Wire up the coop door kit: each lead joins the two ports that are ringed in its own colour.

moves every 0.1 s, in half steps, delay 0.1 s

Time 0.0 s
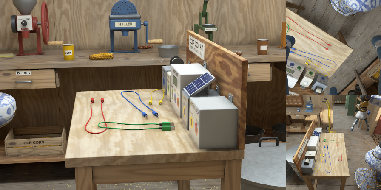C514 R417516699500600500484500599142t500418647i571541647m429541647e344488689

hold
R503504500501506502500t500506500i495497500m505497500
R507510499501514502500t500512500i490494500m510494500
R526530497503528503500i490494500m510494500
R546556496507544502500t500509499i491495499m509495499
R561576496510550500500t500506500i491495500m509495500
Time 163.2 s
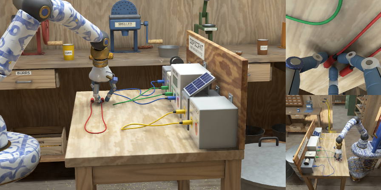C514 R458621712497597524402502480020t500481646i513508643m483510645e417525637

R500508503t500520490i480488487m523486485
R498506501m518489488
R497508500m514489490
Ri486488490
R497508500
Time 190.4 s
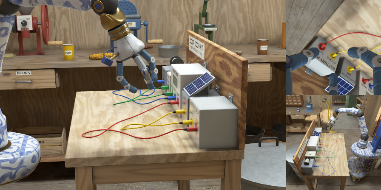C514 R504577580542590505468510594060t500462647i533519647m467519647e402517606

hold
hold
hold
hold
hold
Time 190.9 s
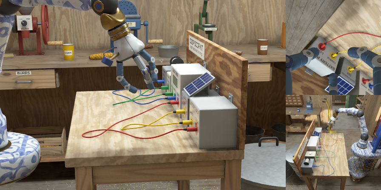C514 R504577580542590505468510594060t500462647i533519647m467519647e402517606

done
